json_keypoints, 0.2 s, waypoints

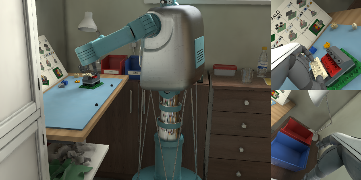R 299 -468 284, 0 0 -100, 100 0 0, 96, tips 15 -12 123, 21 106 124, 4 106 125. L 444 157 81, 1 0 -100, -100 -5 -1, 30, tips 15 -17 107, 16 -79 108, 6 -45 63. Base. Camera -590 1696 557, 41 -86 -29, -90 -43 0
{"right": {"points": [299.2, -467.8, 404.4, 241.3, -467.8, 284.3, 357.3, -467.8, 284.4], "thumb": [15.0, -12.0, 123.1], "index": [21.2, 105.6, 124.3], "middle": [4.1, 106.3, 125.3]}, "left": {"points": [442.4, 157.2, 201.1, 418.9, 155.9, 80.8, 468.9, 158.3, 81.5], "thumb": [15.3, -16.6, 106.8], "index": [15.8, -78.5, 107.7], "middle": [6.3, -44.9, 62.8]}, "base": [0.0, 0.0, 0.000]}

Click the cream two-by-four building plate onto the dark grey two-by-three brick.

{"right": {"points": [299.8, -467.6, 403.3, 241.8, -467.6, 283.3, 357.8, -467.6, 283.3]}, "left": {"points": [441.2, 157.6, 189.1, 423.8, 157.3, 69.1, 458.7, 158.8, 69.1], "thumb": [16.1, -21.9, 106.5], "index": [16.9, -71.9, 106.9], "middle": [6.3, -45.0, 62.7]}, "base": [-0.1, 0.0, 0.000]}
